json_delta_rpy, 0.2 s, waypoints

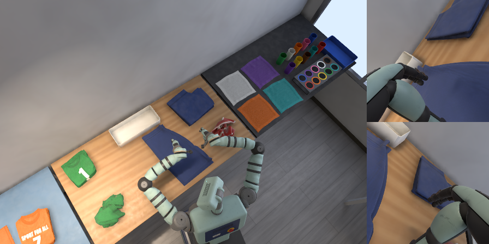R 622 -122 931, 0 0 -100, 100 3 0, 81, tips 13 -11 103, 18 89 104, 4 89 105. L 617 84 908, 1 0 -100, -100 -2 -1, 81, tips 13 10 103, 18 -89 104, 3 -89 105. Base. Camera 110 315 2662, 35 -18 -92, -34 -94 5

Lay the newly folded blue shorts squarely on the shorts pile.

{"right": {"position": {"x": -0.4, "y": 0.0, "z": 0.2}, "thumb": {"thumb_x": 0.0, "thumb_y": 0.1, "thumb_z": 0.0}, "middle": {"middle_x": 0.0, "middle_y": -0.1, "middle_z": 0.0}}, "left": {"position": {"x": -0.4, "y": 0.0, "z": 0.2}, "thumb": {"thumb_x": 0.1, "thumb_y": 0.3, "thumb_z": 0.2}, "index": {"index_x": -0.1, "index_y": 0.4, "index_z": -0.1}, "middle": {"middle_x": 0.0, "middle_y": -0.2, "middle_z": 0.0}}, "base": {"forward": -2.4, "left": -37.8, "turn_left": 6.3}}
